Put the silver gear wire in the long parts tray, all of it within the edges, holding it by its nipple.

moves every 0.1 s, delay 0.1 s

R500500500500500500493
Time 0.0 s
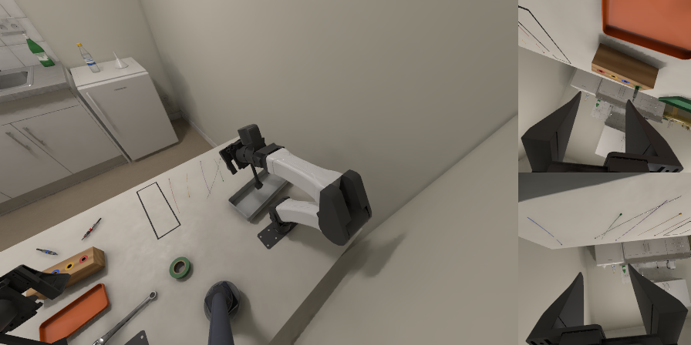C548 R472632380442559555438511423075 L366628270459556571418510444075

R495498507500504501500
R487494519500509502484
R477493533501517503500
R466491547503526504485
R459489557505534504500
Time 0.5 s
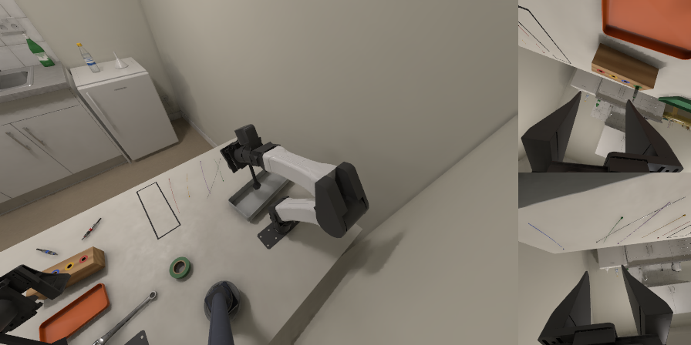C548 R469635383447563556433509426040 L366628270459556571418510444075

R457493563505542503489
R459499565503546501500
R462506565500548500500
R467512563498547500500
R473519559495545499500
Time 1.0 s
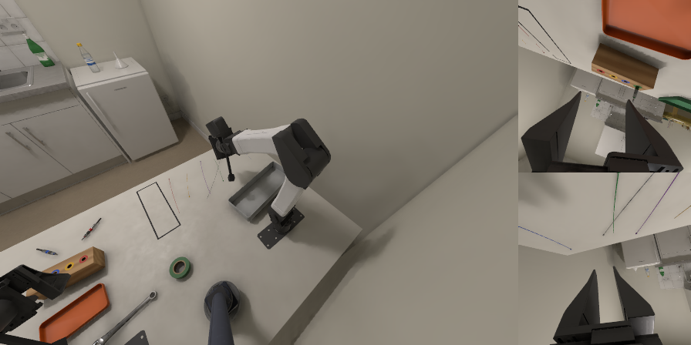C548 R454636402474565572410511458029 L366628270459556571418510444075

R482527549493540498500
R490534536491534497500
R500540522491527496500
R506544509
R510541502
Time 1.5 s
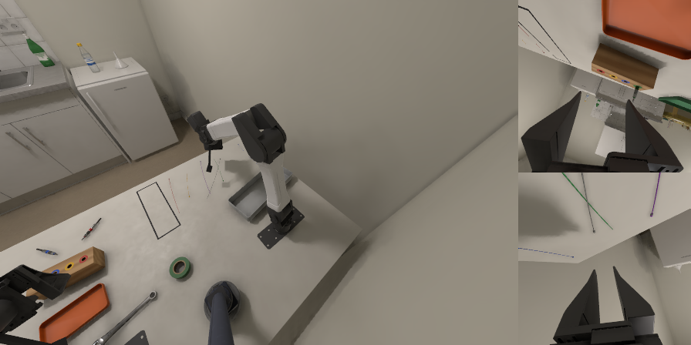C548 R446645416499570572401509489029 L366628270459556571418510444075

R511534500
R508525501
R507520501
R506517502
hold
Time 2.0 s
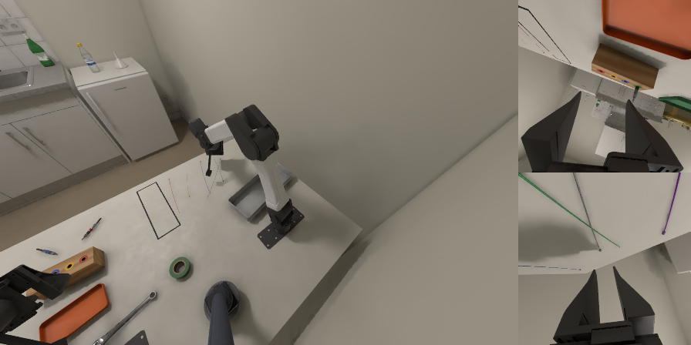C548 R448652415503572569401511494029 L366628270459556571418510444075

hold
hold
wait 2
R505511502
R502515505499501499500
R498520507497499500500
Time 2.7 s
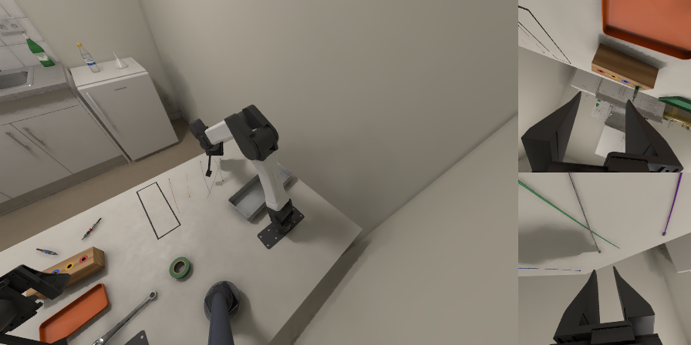C548 R447652416503571570401510494029 L366628270459556571418510444075

R501529505496499498500
R505536502495499497500
R505534501495498498500
R504529500
R504523499
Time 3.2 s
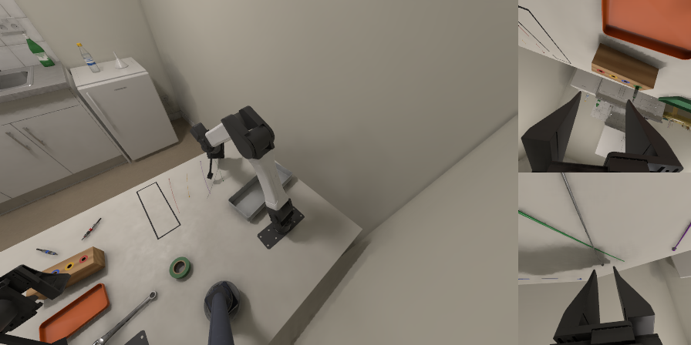C548 R448659416504574567401512493029 L366628270459556571418510444075

hold
hold
R503516499498500500472
hold
hold
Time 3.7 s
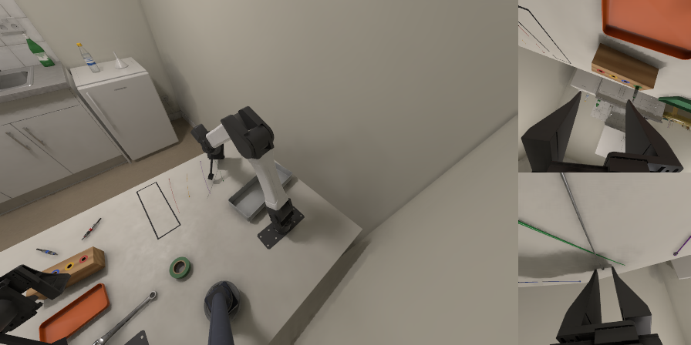C548 R447660417503573568401511492012 L366628270459556571418510444075

R506516498
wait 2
R504492499501500499500
R502469500504500499500
R502451498506500500500
R503434497508500500500
R503419498510500501500
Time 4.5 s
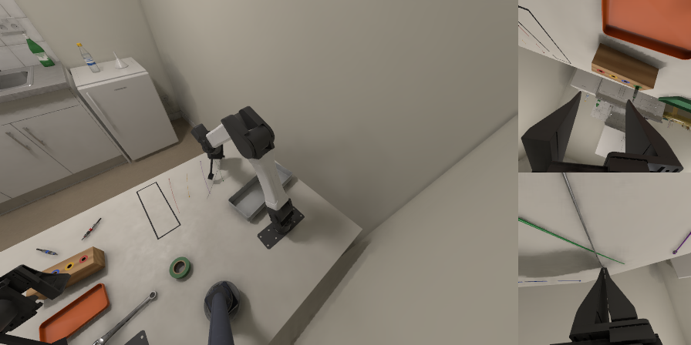C548 R448658416503573568401511492003 L366628270459556571418510444075

R501413499512500501500
R502418497511499500500
R505427495509499499500
R508440493507499497500
R508451493506500497500
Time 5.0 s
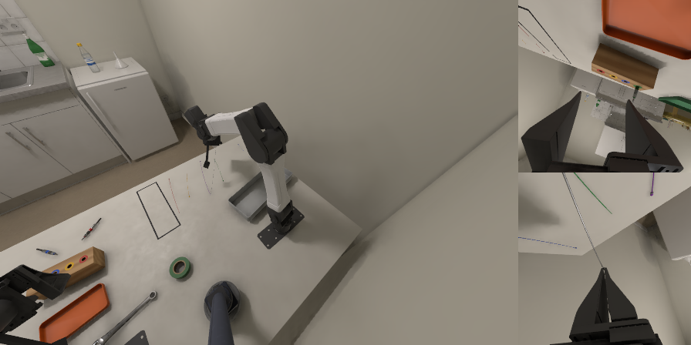C548 R447634416500565576401508493003 L366628270459556571418510444075

R507463494
hold
R504481496
hold
hold
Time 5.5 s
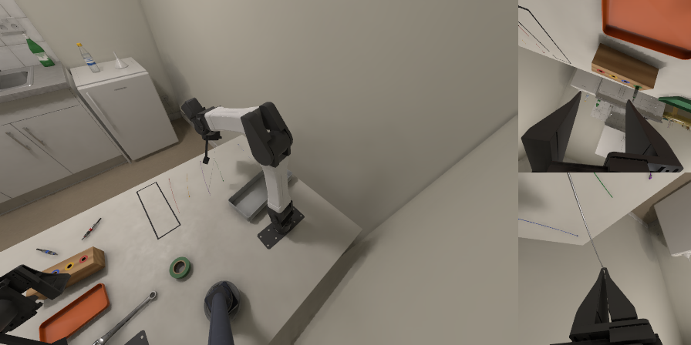C548 R449626415501563578401510493003 L366628270459556571418510444075

hold
hold
hold
hold
hold
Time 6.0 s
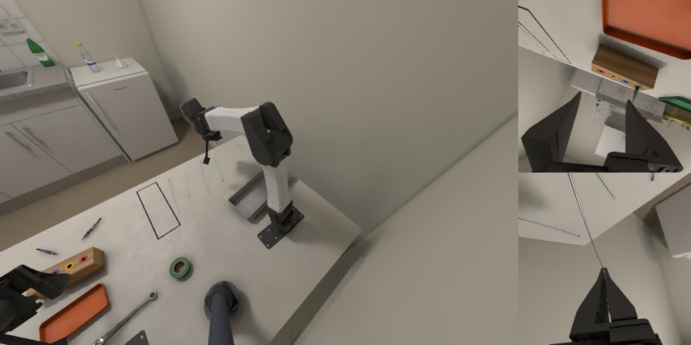C548 R449627414502563577401511494003 L366628270459556571418510444075

hold
hold
hold
hold
hold
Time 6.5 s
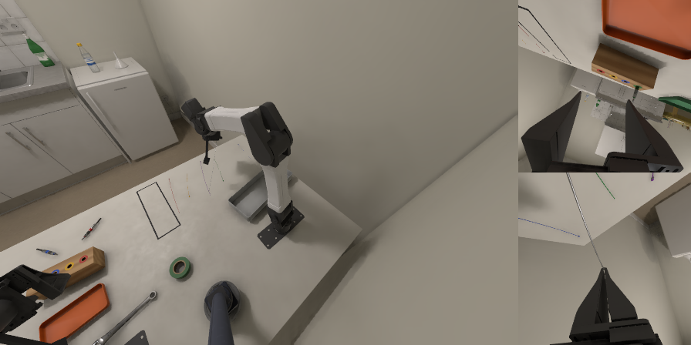C548 R449627414502563577401511494003 L366628270459556571418510444075

hold
hold
hold
hold
hold
